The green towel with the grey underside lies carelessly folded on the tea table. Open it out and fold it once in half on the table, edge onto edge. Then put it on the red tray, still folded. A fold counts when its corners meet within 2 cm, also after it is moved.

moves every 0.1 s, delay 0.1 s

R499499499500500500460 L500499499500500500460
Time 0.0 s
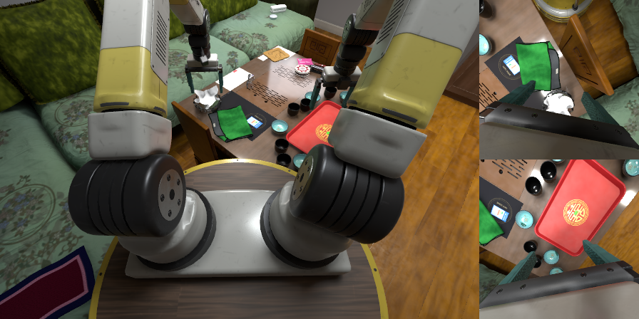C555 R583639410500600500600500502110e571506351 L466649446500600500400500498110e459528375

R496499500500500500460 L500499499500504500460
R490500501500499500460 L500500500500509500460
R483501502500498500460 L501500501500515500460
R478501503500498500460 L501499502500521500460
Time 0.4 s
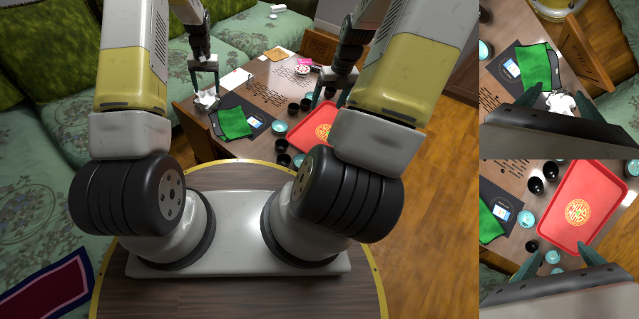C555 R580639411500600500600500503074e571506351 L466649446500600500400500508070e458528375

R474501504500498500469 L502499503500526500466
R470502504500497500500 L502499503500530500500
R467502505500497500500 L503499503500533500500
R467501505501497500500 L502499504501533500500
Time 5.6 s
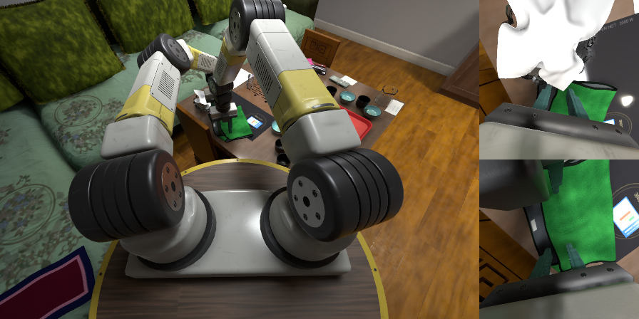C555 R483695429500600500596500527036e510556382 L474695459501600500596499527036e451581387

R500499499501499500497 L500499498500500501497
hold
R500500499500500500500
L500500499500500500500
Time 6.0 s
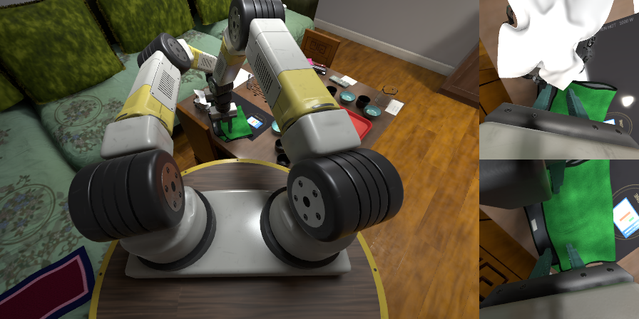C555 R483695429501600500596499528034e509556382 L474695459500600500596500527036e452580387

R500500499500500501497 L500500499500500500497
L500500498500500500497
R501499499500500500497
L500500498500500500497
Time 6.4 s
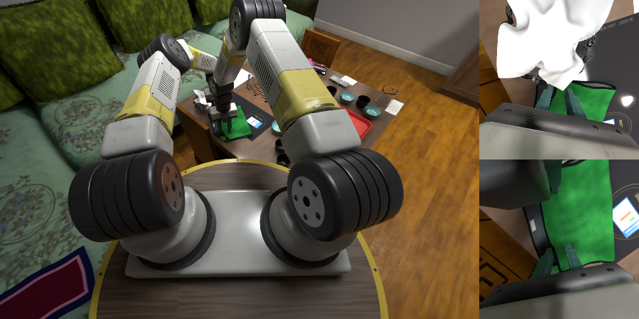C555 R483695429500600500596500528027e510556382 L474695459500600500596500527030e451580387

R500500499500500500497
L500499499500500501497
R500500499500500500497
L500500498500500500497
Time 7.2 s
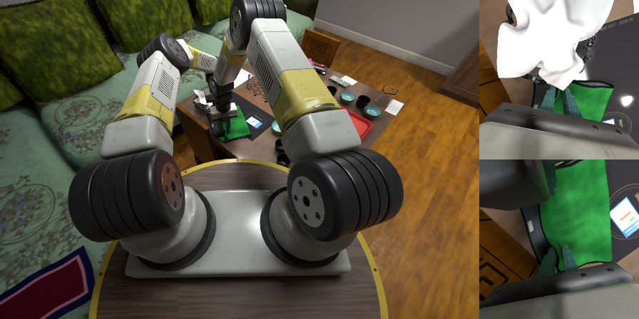C555 R483695428500600500596500528016e510556382 L474695459501600500596499527018e451580387

R500500499500500500497
L500500499500500500497
R500499499500500500497
L500500498500500500497
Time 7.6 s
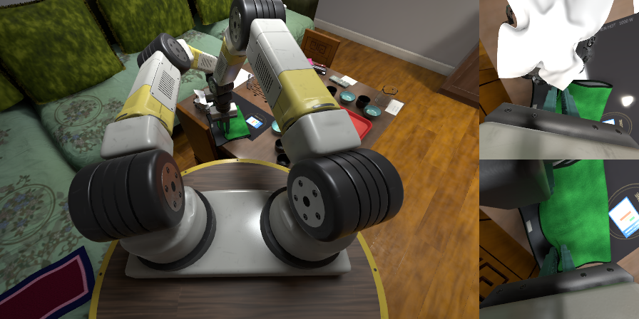C555 R483695428500600500596500528009e510556382 L474695459500600500596500527013e451580387

R501500499500500500497
L500500498500500501497
hold
L500500499500500500497
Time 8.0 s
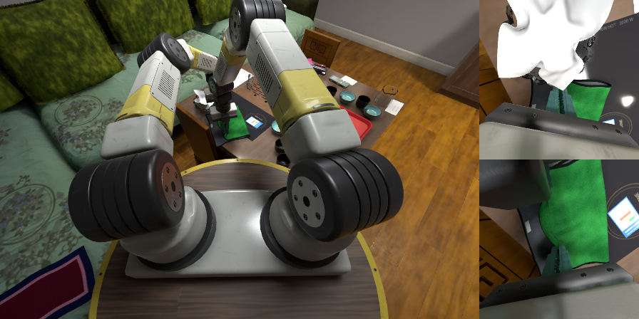C555 R483695428500600500596500528005e510556382 L474695459500600500596500527006e452580387

R500499499500500500497
hold
hold
R500500500500500500506
R501499500 L500499498500500500506
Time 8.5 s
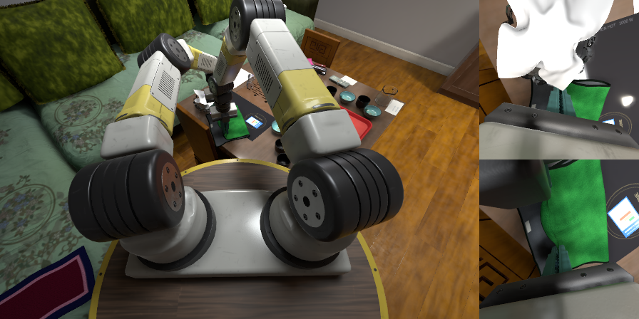C555 R483695428500600500596500528004e510556382 L474695459500600500596500527004e451580387

R502493500 L501493499
R503486500 L503486499
R505480500 L505480500
R506477500501500500506 L506477500
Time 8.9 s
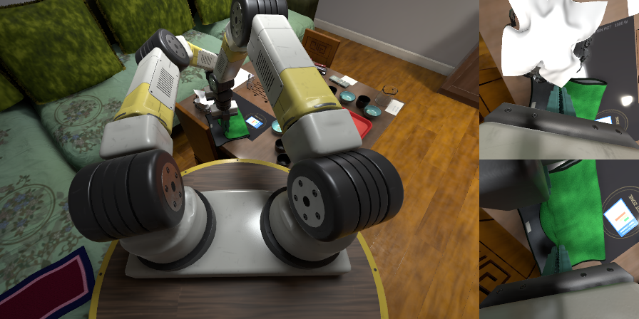C555 R484691428500600500596500528005e510554381 L475691459500600500596500527004e451578386

R505478500500500500500 L505477500
R504482501 L505481500
R503489500 L503489500
hold
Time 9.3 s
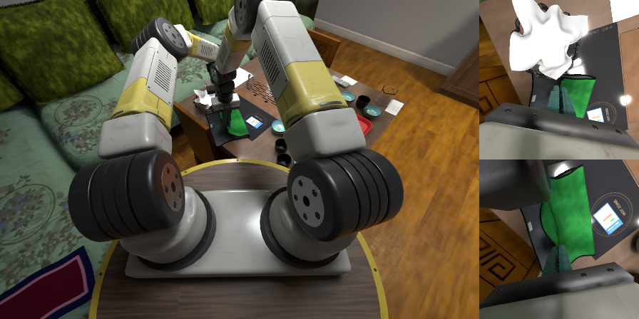C555 R486682429500600500596500528005e513546380 L477683460500600500596500527004e451571386

hold
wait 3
R500500499
hold
hold
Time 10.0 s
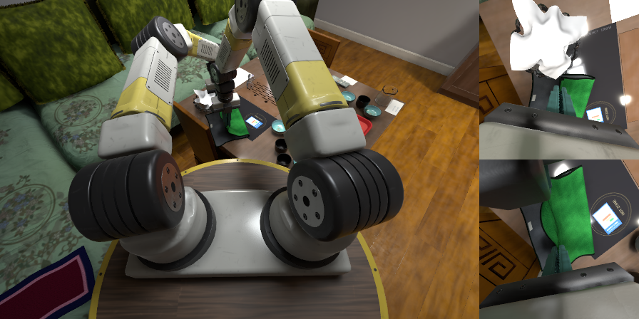C555 R486682429500600500596500528005e513546380 L477683460500600500596500527004e451571386

hold
R505491502501498500500 L503491501500498500500
R510483506501495500500 L506482503501495500500
R515475510501493499500 L509474505501493499500
R519470511500491498500 L510470506501491498500
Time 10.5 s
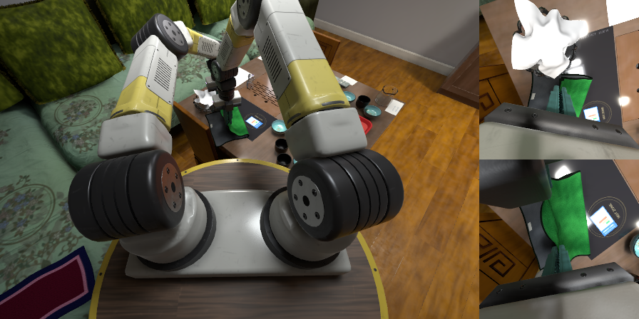C555 R488679431500600501595500531005e515543379 L478679461500600501595499531004e452569386

R522464513500490498500 L512464508501490498500
R524460515501489498500 L514460508501489498500
R525458516501488498500 L514458509501488498500
R526458516501487498500 L514457509502487498500
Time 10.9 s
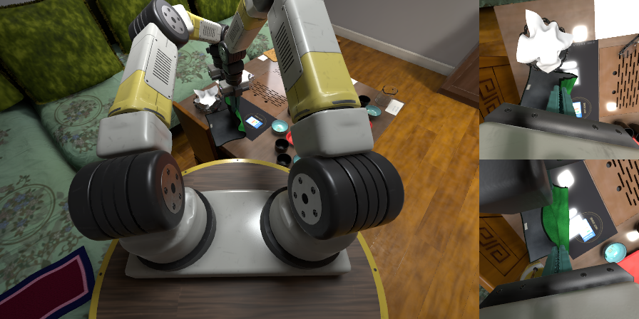C555 R497664437503600502589497545005e523534377 L483664464503600502589496544004e454561386

R526458516501487498500 L515458509502487498500
R526458517501488498500 L514458510502487498500
R524460519502487497500 L512460511502487497500
R522463522503486497500 L511462512503487497500
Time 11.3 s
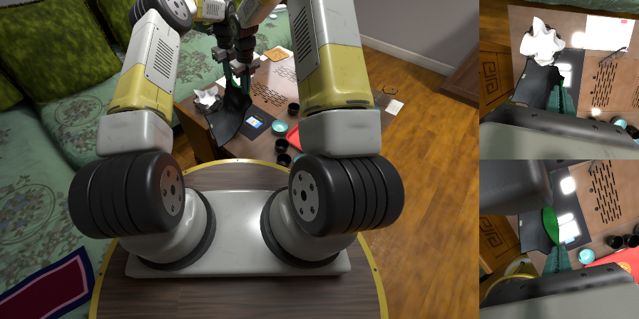C555 R508646444505600504579494561005e532526374 L489646469505600506579492561004e458553384

R517469527505486496500 L508469515505486496500
R513475531507486496500 L505475517507485495500
R510479533509485495500 L501479519508485495500
R510480533509485495500 L501480519509485495500
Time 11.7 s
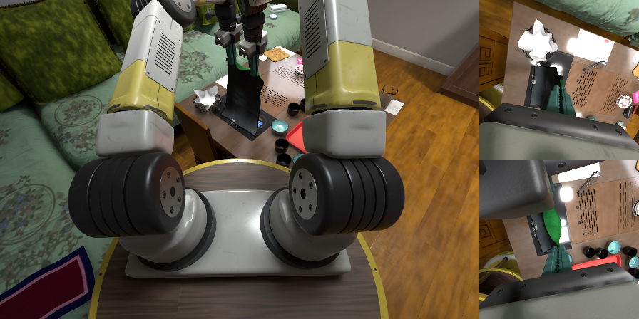C555 R516632456508599513564485575005e535524373 L493632476509599514564483575004e460548383

R509481534509485495500 L502480519509485495500
R509481535509485496500 L501480519509485496500e500498499
R510480535509485496500 L502480520509485496500e502499500
R510480534509485496500 L502480519509485495500e505498499
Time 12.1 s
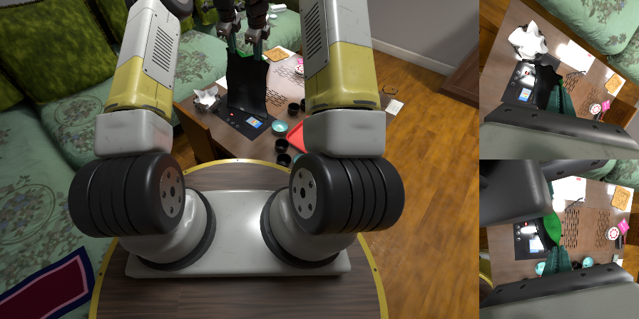C555 R520624472511596527544471585005e537526374 L494624485511595529543469585004e460544382

R509481533509485496500 L502481518509485495500
R508485530509486496500 L501485516508486496500
R505501519506488497500 L500501507505489497500
R503520505503492498500 L498520497502492498500
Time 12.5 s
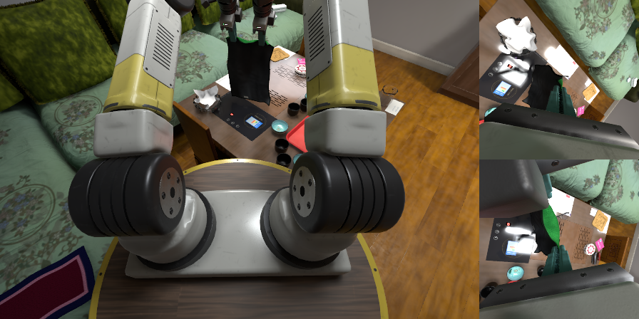C555 R524616487508591541522458588005e540529376 L494616494509590543522456587004e462541381

R500534490500496499500 L497534486499496499500
R497541479498498500500e503508504 L496541478496499500500
R495541472495500501500e503507504 L495541471494500501500
R495540467493500501500e501507503 L495540467493500501500
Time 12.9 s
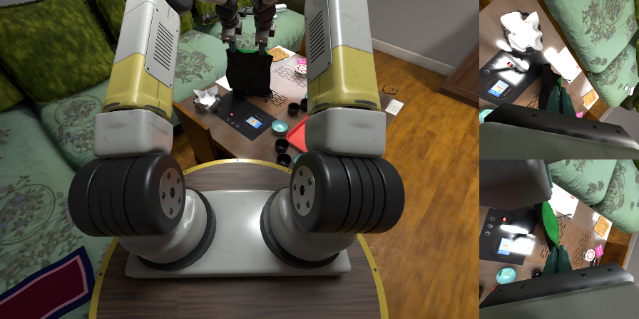C555 R524630484507590542514457589005e541531377 L493629489507590543514457589004e460541380

R495537464493500501500e501506503 L495537464493500501500
R494535463493500501500 L494535463492500502500
R494535462492500501500 L494534462492500502500
R494535462492500501500 L494536462492500501500
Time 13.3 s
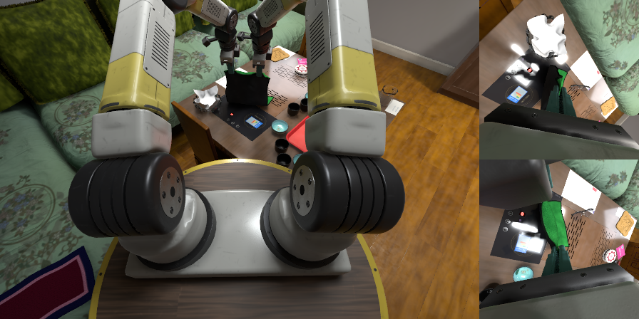C555 R522647470505594533515467593005e542532378 L491646475505594533515466593004e458539380

R494535462492500501500 L493536462492500501500
R494535462492500501500 L494535462492500501500
R494536462492500502500 L494535462492500501500
R493535462492500502500 L494535462492500501500
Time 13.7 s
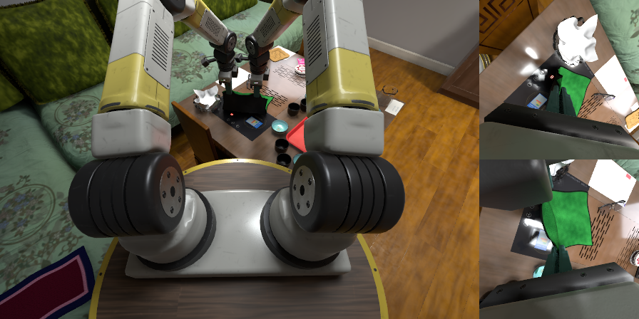C555 R520662454504598522515478596005e541535379 L488662459504597522515478596004e457541380

R493535462492500501500 L494535463492500501500
R494535463492500501500 L494535463492500502500
R494534464493500501500 L494534463493500502500
R495532464494500501500 L495532464493500501500
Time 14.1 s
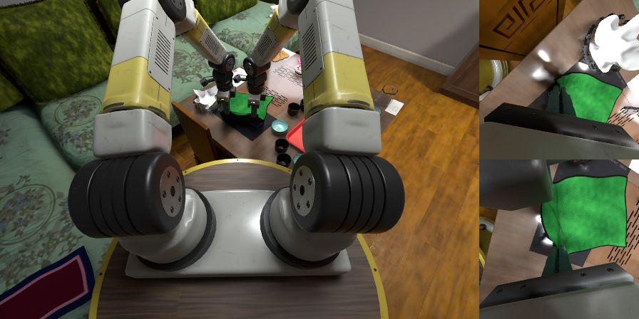C555 R517678438502599510516490598005e540541382 L486678443502599510516490598004e457545382

R495528468495500501500 L495528469494500501500
R496523474495500501500 L495523474496500501500
R497517480 L498516481497500500500
R498511487498500501500 L499511486
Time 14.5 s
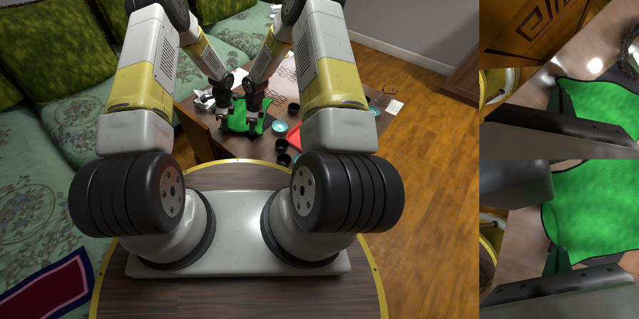C555 R515691424501600502516498599005e538547384 L483691429500600502516498599004e458551384

R498505493 L498506492499500500500
R500501497
L500499499
hold
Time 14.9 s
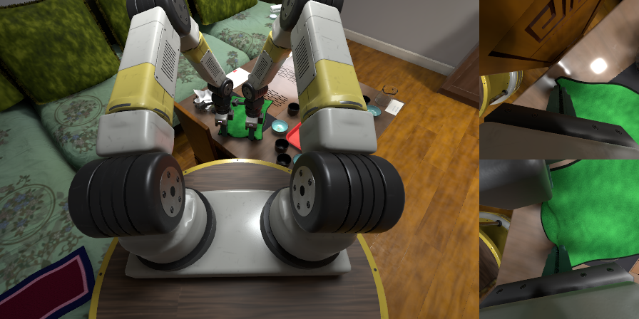C555 R514695421500600500516500599005e538549384 L483694426500600500516500599004e458552384

R500499499500500500525 L500499500500500500526
hold
L500499499
hold
hold
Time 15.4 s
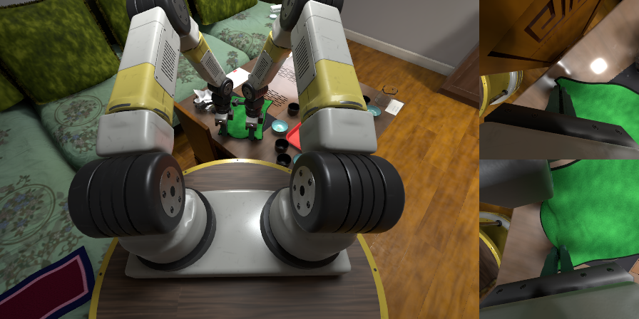C555 R514694421500600500516500599019e538549384 L483694426500600500516500599004e458552384

hold
R500498500 L500498499
R500491500 L500492499
R500484499 L500484499
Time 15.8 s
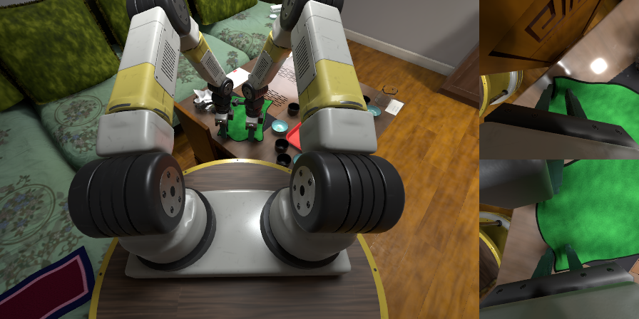C555 R514694421500600500516500599030e538549384 L483694426500600500516500599030e458552384

R500480499 L500479499
R500480499 L500480499
R500487499 L500488499
hold
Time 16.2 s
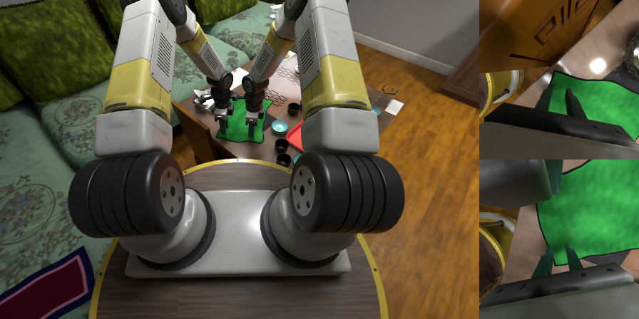C555 R514687421500600500516500599030e539543382 L483687426500600500516500599030e456546382

hold
L500499499
R502500498 L499499499
R510504495 L495503499
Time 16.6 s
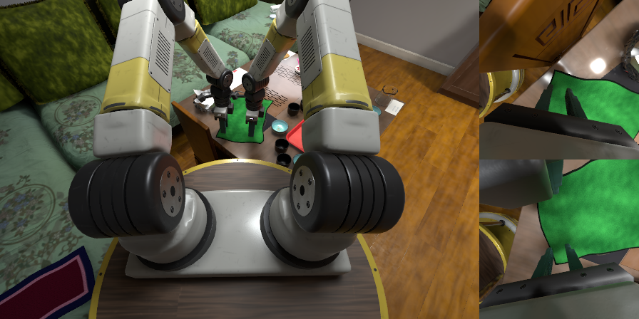C555 R514686421500600500516500599030e539542382 L483686426500600500516500599030e456545382

R519508493 L489509498
R521515493 L488515498500501500500
R517519493500501500500 L491519498
R509518495 L495518499
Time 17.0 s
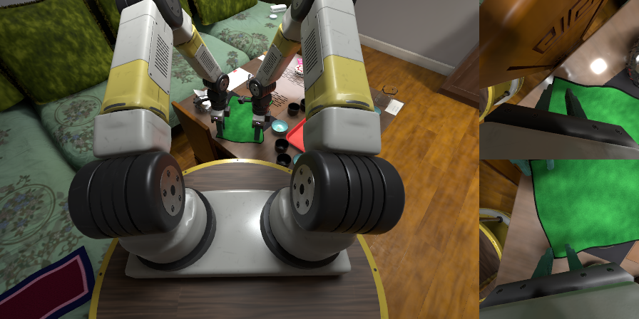C555 R522691418500600500516500599030e543544383 L479691425500600500517500599030e454548383

R503514498 L498514499
R501508499 L499507500
L500502499
hold
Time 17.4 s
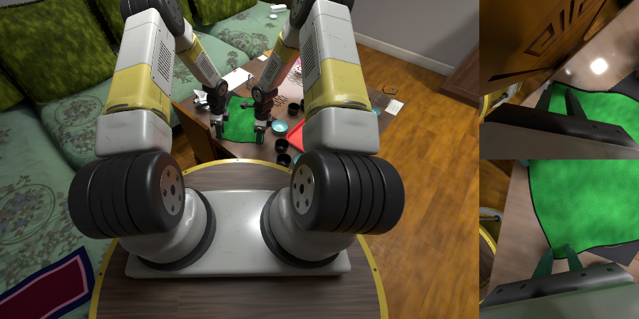C555 R523696418500600500517500599030e543548384 L478696426501600500517500599030e454553384

hold
R500501500500500500497 L500501499500500500497
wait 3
R500501499500500500497 L500501498500500501497
R500501499500500500497
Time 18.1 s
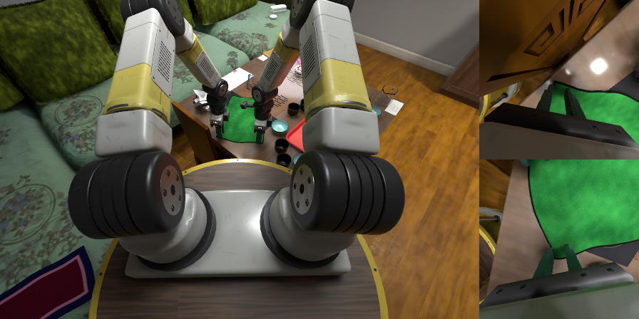C555 R523696418500600500517500599027e543548384 L478696426501600500517500599027e454553384

L499501498500500500497
R500501498500500499497
L500501498499500500497
R500501498500500500497
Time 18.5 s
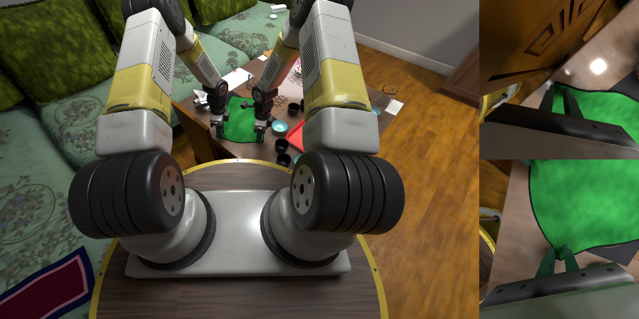C555 R523696418500600500517500599021e542548384 L478696426500600501517499599021e455553384

L500501498500500500497
R500501499499500500497
L499501498500500500497
R500501498500500500497
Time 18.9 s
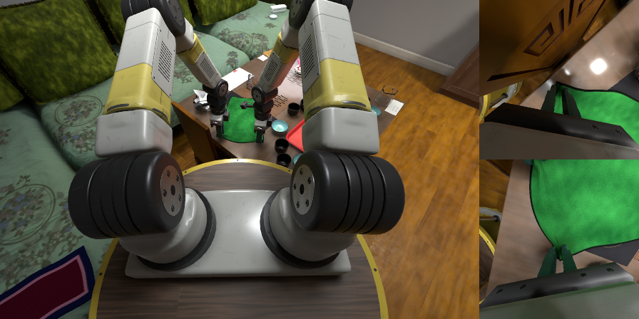C555 R523696418500600500517500599015e542548384 L478696426500600500517500599016e455553384

L500501498499500500497
R500501498500500500497
L500501498500500500497
R499501498500500500497
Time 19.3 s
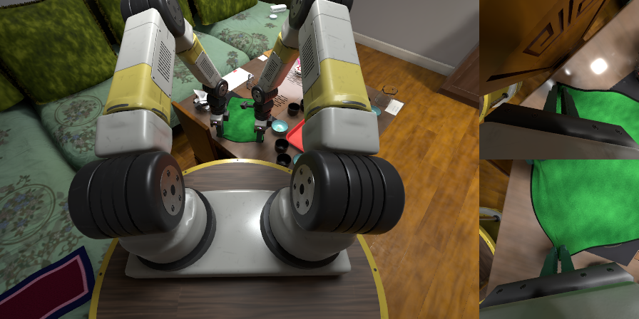C555 R523696418500600500517500599010e542548384 L478696426500600500517500599011e454553384

L499501498500500500497
R500501499499500500497
hold
hold
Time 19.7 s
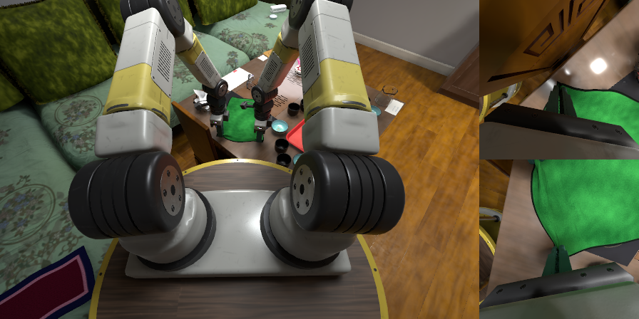C555 R523696418500600500517500599004e543548384 L478696426501600500517499599005e454553384

hold
L500501498500500501506
R500500499500500500506 L500500498
R500494499 L499494498
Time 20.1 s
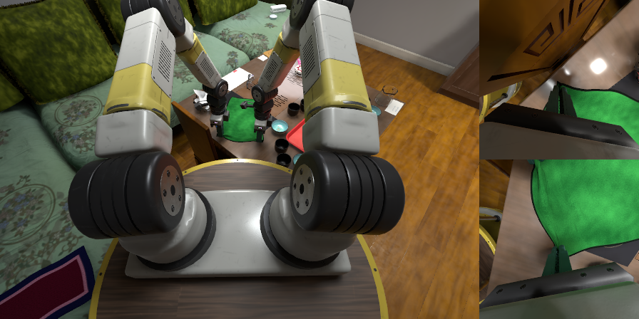C555 R523696418500600500517500599004e543548384 L478696426500600501517499599005e454553384

R500488499 L499488498
R500481499 L500481499
R500477499500500500506 L500477499
R500478499 L500477499
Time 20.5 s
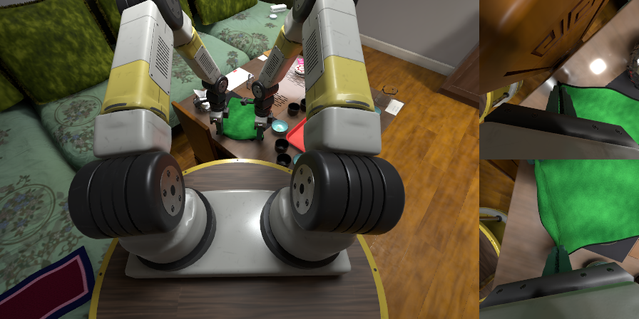C555 R523690418500600500517500599005e544544383 L478690425500600501517499599005e454549383

R500481499 L500481499
R500489499 L500489499499500500500
R500496499
hold
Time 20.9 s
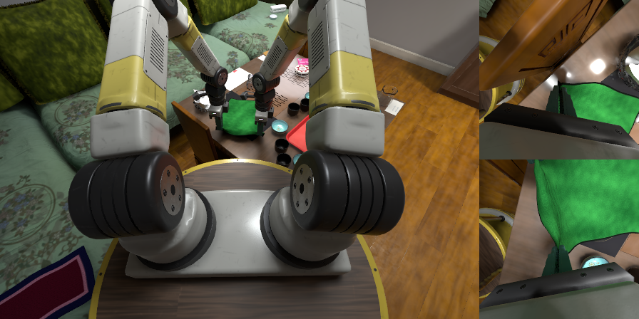C555 R523684418500600500517500599005e545538381 L478683425500600500517500599005e453543381

hold
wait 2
R500490501 L500490501
R499480504 L500480503
R499471506 L499471506
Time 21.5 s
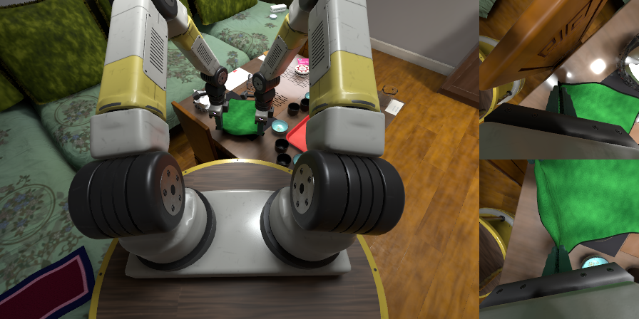C555 R523682418500600500517500599005e546537380 L478682426500600500517500599005e452542380

R500465507 L499465508
R500458509 L499458509
R499453510 L499453510
R499451510 L499451511
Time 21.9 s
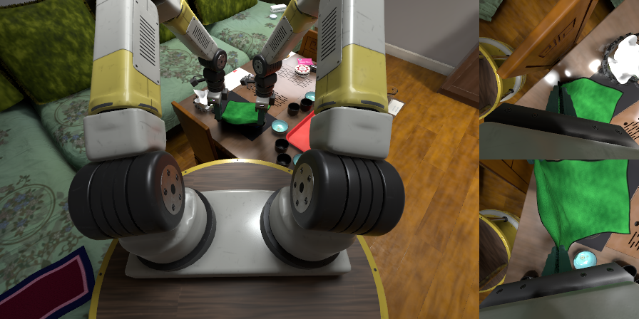C555 R523667422500600500517500599005e549528375 L478667429500600500517500599005e450533376

R499451509 L500451509
R499451504 L499450504
R499450499 L499449498
R499449494 L498449494
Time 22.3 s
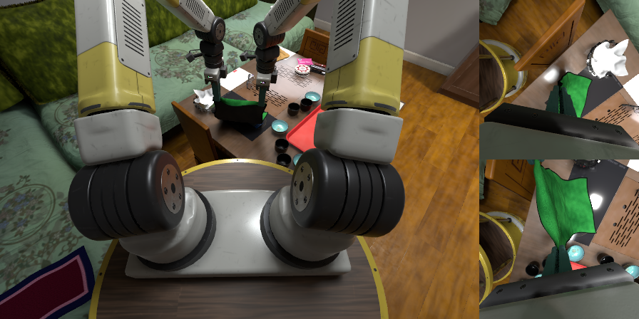C555 R522646425500600500517500599005e552517367 L477646433500600500517500599005e447523370

R499450491 L499450491
R499453492 L499453493
R499462496 L500462497
R502494508 L501494508
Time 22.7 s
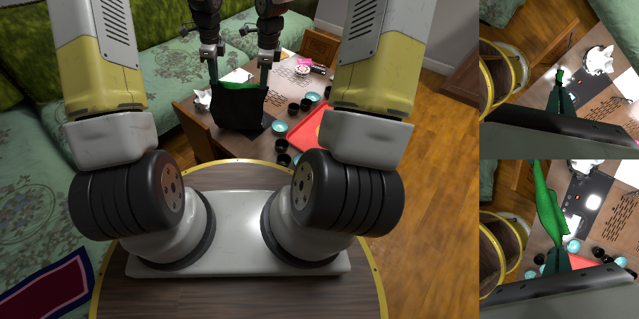C555 R522624423500600500517500599005e553506357 L477624431500600500517500599005e446511361

R504527520 L503527519
R505543527 L505543526
R505542528 L505542528
R505539528 L505539528
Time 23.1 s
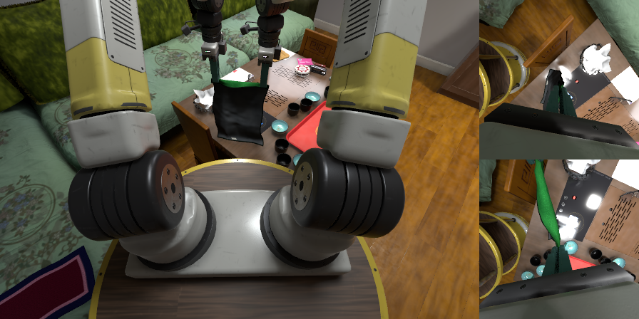C555 R523631430500600499517501599005e553513364 L478631438500600499517501599005e447519367

R505538528 L505538528
R505535526 L504535527
R504530523 L503530523
R503522518 L503523518
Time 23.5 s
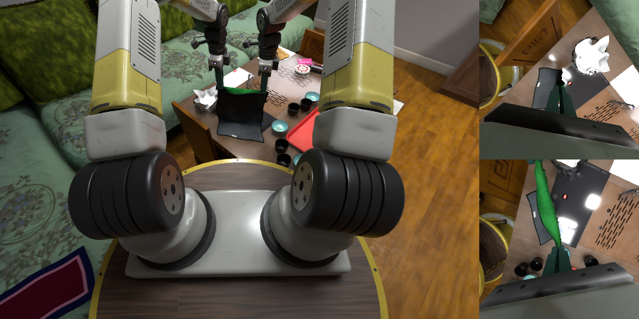C555 R525647443500600499517501599005e552529375 L480647450500600499517501599005e452537378

R502516512 L503516513
R502508506 L501508506
hold
R500499499
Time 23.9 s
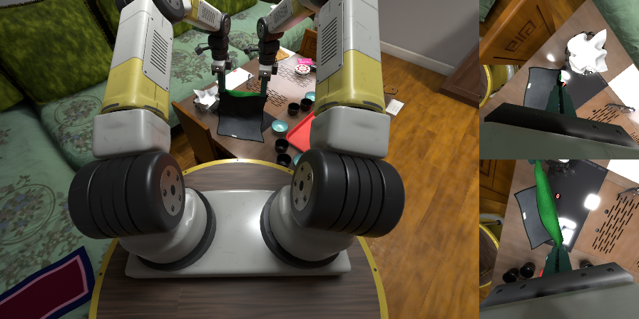C555 R526655449500600499517501599005e551537379 L481655456500600499517501599005e455546382

hold
L500499499
hold
R500499499
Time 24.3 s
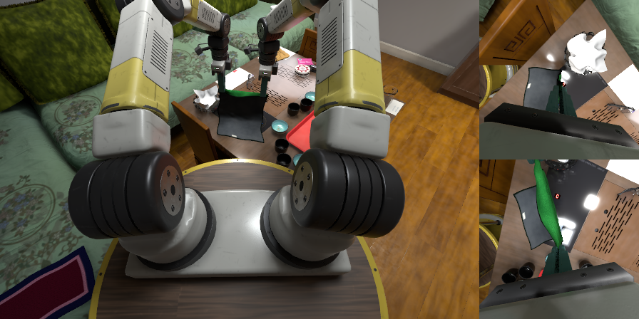C555 R526655449500600500517500599005e551537379 L481655456500600500517500599005e455546382

hold
hold
R499501494 L499501495
R498504487500501500500 L499504489500501500500
